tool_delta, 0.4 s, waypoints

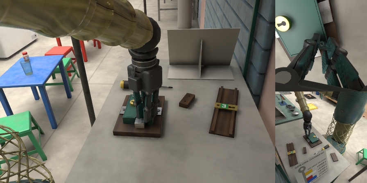R -5 413 566, -1 100 0, 74 1 -68, 16. Camera 1276, -4 52 85, 100 8 0

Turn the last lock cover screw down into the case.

R500500500500500496484
